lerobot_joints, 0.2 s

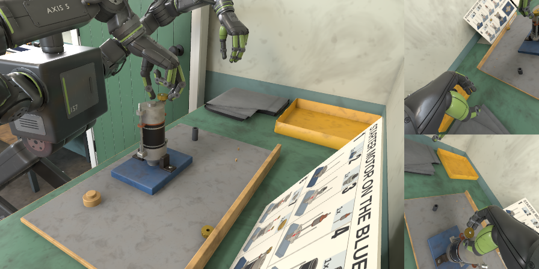R joints 138 47 -102 110 103 -74 46, 432 -137 205, -1 1 -100, 94 33 0, 28, tips 15 25 124, 24 68 125, 6 68 125, -10 40 62, -22 39 56. L joints -41 138 62 77 129 -69 -10, 529 210 239, 0 0 -100, -76 65 0, 33, tips 15 -23 125, 24 -70 125, 6 -71 125, -10 -40 66, -22 -39 59. Torso joints 256. Base. Camera 678 -728 427, -21 87 -46, 96 26 5
{"right_j1.pos": 137.6, "right_j2.pos": 46.9, "right_j3.pos": -101.5, "right_j4.pos": 110.1, "right_j5.pos": 103.2, "right_j6.pos": -74.2, "right_j7.pos": 45.6, "right_grip.pos": 29, "right_thumb_x.pos": 14.5, "right_thumb_y.pos": 25.1, "right_thumb_z.pos": 124.5, "right_index_x.pos": 23.8, "right_index_y.pos": 67.7, "right_index_z.pos": 125.0, "right_middle_x.pos": 6.4, "right_middle_y.pos": 68.4, "right_middle_z.pos": 125.0, "right_ring_x.pos": -9.8, "right_ring_y.pos": 40.3, "right_ring_z.pos": 62.0, "right_little_x.pos": -21.9, "right_little_y.pos": 39.0, "right_little_z.pos": 55.8, "left_j1.pos": -40.8, "left_j2.pos": 138.4, "left_j3.pos": 62.3, "left_j4.pos": 76.7, "left_j5.pos": 128.7, "left_j6.pos": -69.2, "left_j7.pos": -10.3, "left_grip.pos": 34, "left_thumb_x.pos": 15.1, "left_thumb_y.pos": -23.0, "left_thumb_z.pos": 124.5, "left_index_x.pos": 23.8, "left_index_y.pos": -70.1, "left_index_z.pos": 125.3, "left_middle_x.pos": 6.4, "left_middle_y.pos": -70.9, "left_middle_z.pos": 125.4, "left_ring_x.pos": -9.8, "left_ring_y.pos": -40.2, "left_ring_z.pos": 65.8, "left_little_x.pos": -21.6, "left_little_y.pos": -39.3, "left_little_z.pos": 59.3, "t1.pos": 255.9, "forward.pos": 0.0, "left.pos": 0.0, "turn_left.pos": 0.0}

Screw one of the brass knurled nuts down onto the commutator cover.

{"right_j1.pos": 130.5, "right_j2.pos": 50.2, "right_j3.pos": -95.8, "right_j4.pos": 104.8, "right_j5.pos": 113.8, "right_j6.pos": -71.1, "right_j7.pos": 14.7, "right_grip.pos": 29, "right_thumb_x.pos": 14.7, "right_thumb_y.pos": 24.9, "right_thumb_z.pos": 124.5, "right_index_x.pos": 23.8, "right_index_y.pos": 67.2, "right_index_z.pos": 125.0, "right_middle_x.pos": 6.4, "right_middle_y.pos": 68.3, "right_middle_z.pos": 125.0, "right_ring_x.pos": -9.8, "right_ring_y.pos": 40.3, "right_ring_z.pos": 63.9, "right_little_x.pos": -20.8, "right_little_y.pos": 39.0, "right_little_z.pos": 57.5, "left_j1.pos": -40.8, "left_j2.pos": 138.5, "left_j3.pos": 62.4, "left_j4.pos": 76.5, "left_j5.pos": 128.8, "left_j6.pos": -69.4, "left_j7.pos": -10.4, "left_grip.pos": 34, "left_thumb_x.pos": 15.2, "left_thumb_y.pos": -23.1, "left_thumb_z.pos": 124.5, "left_index_x.pos": 23.6, "left_index_y.pos": -70.4, "left_index_z.pos": 125.3, "left_middle_x.pos": 6.4, "left_middle_y.pos": -71.2, "left_middle_z.pos": 125.7, "left_ring_x.pos": -9.8, "left_ring_y.pos": -40.8, "left_ring_z.pos": 64.9, "left_little_x.pos": -21.2, "left_little_y.pos": -39.4, "left_little_z.pos": 58.5, "t1.pos": 255.0, "forward.pos": -0.1, "left.pos": 0.0, "turn_left.pos": 0.0}
